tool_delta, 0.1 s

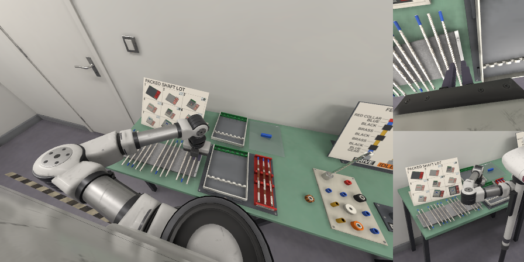R 1 563 324, 0 100 0, 96 0 -27, 14. Base. Head 16 49. Camera 1445, 0 75 66, 100 0 0

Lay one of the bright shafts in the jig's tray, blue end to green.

R499485514500500500500 B500500500
